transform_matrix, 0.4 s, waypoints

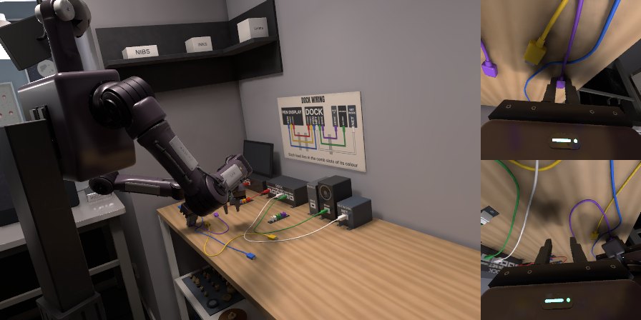R 519 -71 78, 31 38 -87, -77 64 0, 36. L 456 122 17, 6 51 -86, -99 11 0, 17. Base. Camera -378 -948 554, 73 65 -22, 63 -76 -15
right matrix: -0.553 -0.772 0.314 0.519 -0.669 0.636 0.384 -0.071 -0.496 0.003 -0.868 0.078; gripper: 0.036
left matrix: -0.097 -0.994 0.055 0.456 -0.855 0.112 0.507 0.122 -0.510 0.002 -0.860 0.017; gripper: 0.017
base: 0.000 0.000 0.000

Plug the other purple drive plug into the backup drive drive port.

left matrix: -0.120 -0.990 0.067 0.455 -0.851 0.138 0.506 0.125 -0.510 0.004 -0.860 0.029; gripper: 0.000
